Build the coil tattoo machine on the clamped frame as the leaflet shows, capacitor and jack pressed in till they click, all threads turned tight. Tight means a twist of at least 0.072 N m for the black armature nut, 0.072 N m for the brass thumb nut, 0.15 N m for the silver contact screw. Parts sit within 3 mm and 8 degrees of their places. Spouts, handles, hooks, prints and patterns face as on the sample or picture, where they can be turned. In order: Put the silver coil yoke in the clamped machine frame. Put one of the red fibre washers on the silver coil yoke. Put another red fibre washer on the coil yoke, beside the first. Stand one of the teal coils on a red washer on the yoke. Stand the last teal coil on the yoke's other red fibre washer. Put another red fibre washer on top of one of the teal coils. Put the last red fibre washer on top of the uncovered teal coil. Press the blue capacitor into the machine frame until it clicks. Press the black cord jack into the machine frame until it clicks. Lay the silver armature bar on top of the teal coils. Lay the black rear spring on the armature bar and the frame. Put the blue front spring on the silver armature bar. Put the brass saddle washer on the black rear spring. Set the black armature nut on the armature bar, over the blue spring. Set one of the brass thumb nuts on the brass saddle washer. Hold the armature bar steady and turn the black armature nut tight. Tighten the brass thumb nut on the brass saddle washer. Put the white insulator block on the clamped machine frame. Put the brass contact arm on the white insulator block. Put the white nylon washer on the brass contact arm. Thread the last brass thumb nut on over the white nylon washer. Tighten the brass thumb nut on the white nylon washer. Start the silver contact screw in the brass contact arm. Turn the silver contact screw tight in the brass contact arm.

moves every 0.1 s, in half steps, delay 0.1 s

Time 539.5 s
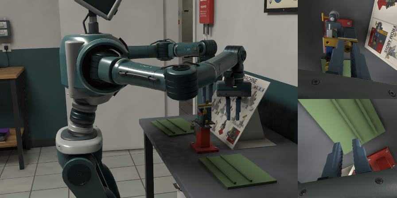C512 R570586557501600500401501514018e521544501 L557587621501600501600499498012e517539684

L498502502500614500500
L498502502502612500500
L498502502502614500500
L498502502502610502500
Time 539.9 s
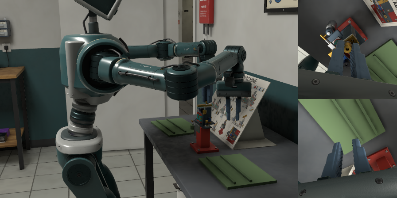C512 R570586557501600500401501514018e521544501 L557587621501600500567500426012e516539685

L498502502500584502500
L500502502500556500500
L500502502500540500500
L500502502500536500500
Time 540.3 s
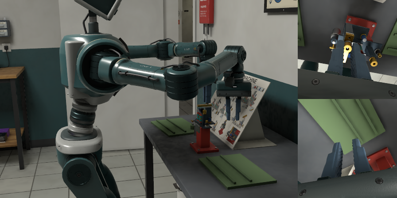C512 R570586557501600500401501514018e521544501 L557587621501600500519500402013e517538685

L500502502500538500500
L500502502500536500500
L500502502502522500500
L500500500500500500500
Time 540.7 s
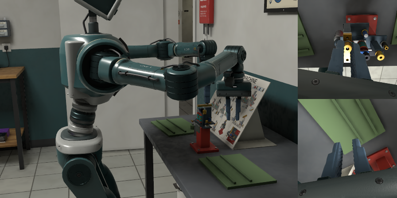C512 R570586557501600500401501514018e521544501 L557587621500600500494500400012e517538685

hold
hold
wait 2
L500500500500504500500
L500500500500528500500
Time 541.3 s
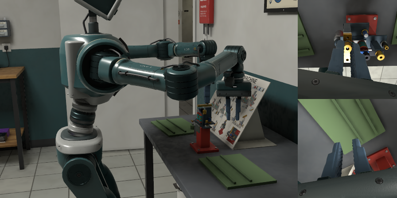C512 R570586557501600500401501514018e521544501 L557587621500600500496500400012e516538685

L500500500500552500500
L500500500500542500500
L500500500500518500500
hold
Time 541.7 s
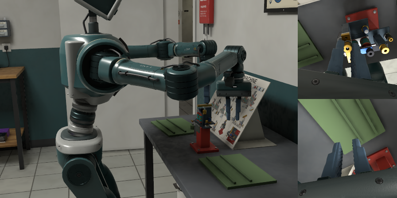C512 R570586557501600500401501514018e521544501 L557587621500600500472500404013e517538685

hold
L500500500500500500510
L500500500500500500505
hold
